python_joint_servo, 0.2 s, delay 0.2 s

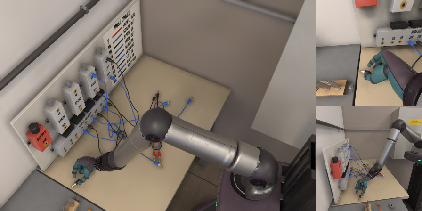R joints -3 68 -2 86 -12 -27 64, 716 70 34, 35 54 -77, 84 -54 0, 12, tips 15 28 124, 15 66 125, 6 44 74, -10 40 66, -21 39 60. Torso joints 790. Base. Camera 245 507 1280, 16 -57 -80, -96 -27 0
arm.servo_j([-0.052, 1.183, -0.041, 1.497, -0.217, -0.463, 1.113])
arm.gripper.move(0.012)
arm.move_thumb(0.015, 0.028, 0.124)
arm.move_index(0.015, 0.066, 0.125)
arm.move_middle(0.006, 0.044, 0.074)
arm.move_ring(-0.010, 0.040, 0.066)
arm.move_little(-0.021, 0.039, 0.060)
torso.move(0.790)
base.move(0.000, 0.000, 0.000)

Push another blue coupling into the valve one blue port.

arm.servo_j([-0.057, 1.232, -0.041, 1.450, -0.209, -0.465, 1.109])
arm.move_index(0.015, 0.065, 0.125)
arm.move_middle(0.006, 0.044, 0.073)
arm.move_ring(-0.010, 0.041, 0.066)
